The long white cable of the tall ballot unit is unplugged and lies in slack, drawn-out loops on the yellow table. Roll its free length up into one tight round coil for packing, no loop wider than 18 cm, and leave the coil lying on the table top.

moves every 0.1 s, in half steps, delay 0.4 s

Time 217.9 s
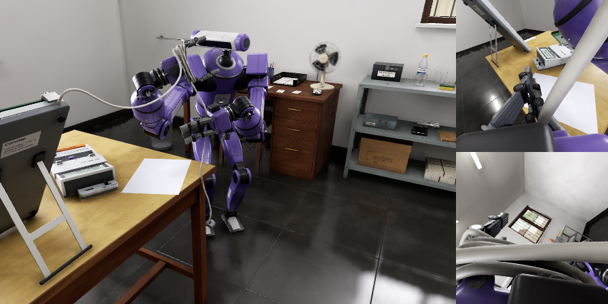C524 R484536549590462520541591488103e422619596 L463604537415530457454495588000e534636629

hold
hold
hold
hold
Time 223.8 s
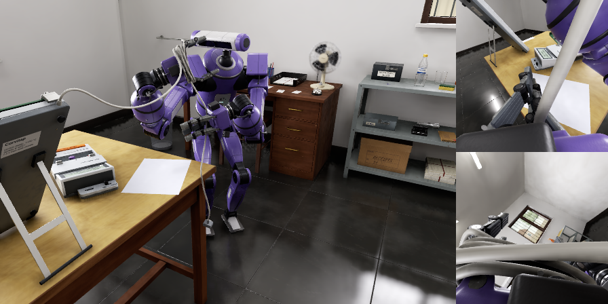C524 R484536549590462520541591489103e422619596 L463604541415530457454495588000e534638631

hold
hold
hold
hold
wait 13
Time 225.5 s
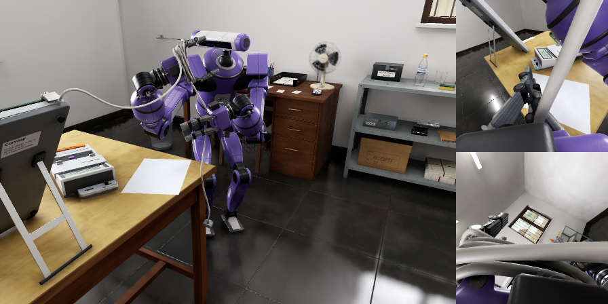C524 R484536549590462520541591489103e422619596 L463604541415530457454495588000e534638631

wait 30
R487486498502514496500 L505500503
R478474496502530490500 L511500504
R472468498501536489500 L512500505
R472470498501534489500 L513498502
R479476500499526490500 L510498496497506497500
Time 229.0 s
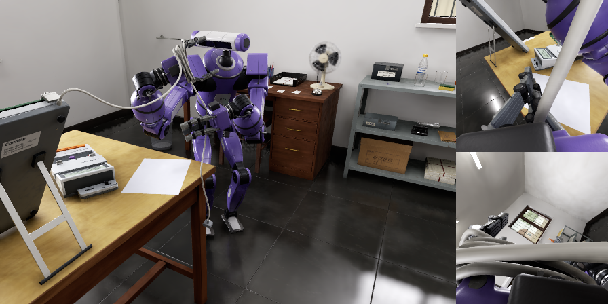C524 R484536549590462520541591489103e422619596 L463604541415530457454495588000e534638631

R488484505499514493500 L508494491493512495500
R500496516500498497500 L507490481489522494500
R510508523500484503500 L506486471485528489500
R514516528499476508500 L506486465481530487500
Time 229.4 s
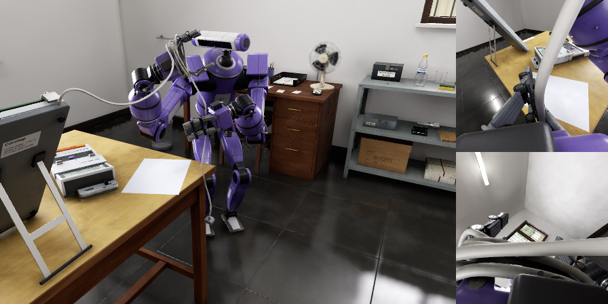C524 R478530548589455498544587479103e416624601 L465604542415530457454495588000e535639631

R512518529498474510500 L506486465481530487500
R512522532499474511500 L504486465480528486500
R511526533499474514500 L504486462478526484500
R509532535499472517500 L504488459477524483500
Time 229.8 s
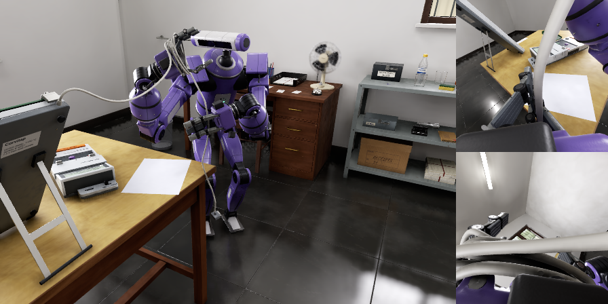C524 R478529551588452498546586478103e415626602 L466602538411532468468504594000e538630625

R508538536500472521500 L504490456475520484500
R505544536500472524500 L504492456475514484500
R501548537498472525500 L504494459477510483500
R496554535498474528500 L505494461478502484500
